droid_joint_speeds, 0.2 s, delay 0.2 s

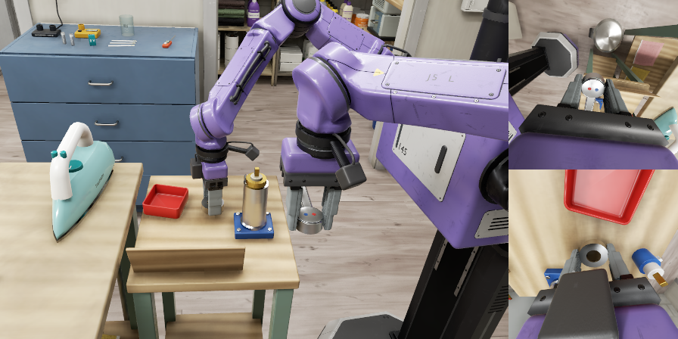R joints 125 20 38 93 -35 -66 60, 531 -139 22, 0 0 -100, 7 -100 0, 51. L joints 157 40 42 111 -15 -97 -22, 431 192 230, 0 0 -100, 99 -13 0, 41. Torso joints 666. Base. Camera 631 648 623, -20 -82 -54, -98 21 5

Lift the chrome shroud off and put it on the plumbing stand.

[0.00, 0.00, 0.00, 0.01, -0.01, 0.01, 0.00, 0.20, 0.00, 0.00, 0.00, 0.00, 0.00, 0.00, 0.00, 0.67, 0.000, 0.000, 0.000, 0.00]
